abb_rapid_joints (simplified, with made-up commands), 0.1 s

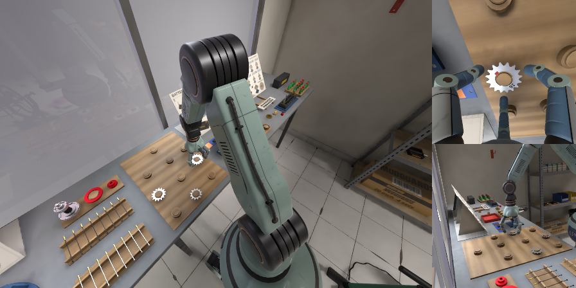R joints 20 27 114 5 32 -71, 405 -155 31, 0 0 -100, 68 73 0, 78, tips 0 -47 147, 41 23 147, -41 23 147. Torso joints 280. Base. Camera 22 149 673, 42 -52 -74, -77 -63 0
MoveAbsJ [20.0,27.3,114.0,4.9,31.8,-71.1], v10, fine, tool0;
g_MoveTo 78.0;
Set_thumb [0.0,-47.3,146.9];
Set_index [40.8,23.5,146.8];
Set_middle [-40.5,23.1,146.5];
Set_torso [280.0];
Set_base [0.0,0.0,0.0];

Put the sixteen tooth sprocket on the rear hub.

MoveAbsJ [20.0,28.5,114.1,5.1,30.3,-71.3], v80, fine, tool0;
g_MoveTo 78.4;
Set_thumb [0.0,-46.6,146.4];
Set_index [41.2,23.6,146.8];
Set_middle [-40.9,23.2,146.5];
